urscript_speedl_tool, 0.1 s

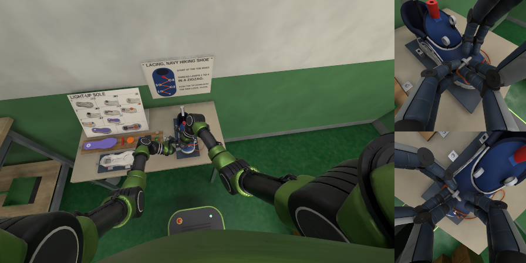R -70 903 452, -11 96 27, 52 -18 84, 12, tips 0 -14 145, 12 14 146, -12 15 147. L -107 913 446, 54 58 60, 73 2 -68, 0, tips 0 5 145, 12 -7 148, -12 -2 146. Base. Head -8 60. Camera 1003, 0 87 50, 100 0 0

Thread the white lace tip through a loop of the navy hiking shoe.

speedl(in_tool([0.000, 0.000, 0.000, 0.00, 0.00, 0.00]), a=5) # right
rq_move(232) # right
set_thumb([0.000, 0.030, 0.002]) # right
set_index([0.000, -0.020, 0.005]) # right
set_middle([0.000, -0.024, 0.005]) # right
speedl(in_tool([0.000, 0.000, 0.000, 0.00, 0.00, 0.00]), a=5) # left
rq_move(255) # left
set_thumb([0.000, 0.000, 0.000]) # left
set_index([0.000, 0.000, 0.000]) # left
set_middle([0.000, 0.000, 0.000]) # left
set_base([0.000, 0.000, 0.00])
set_head([0.00, 0.00])
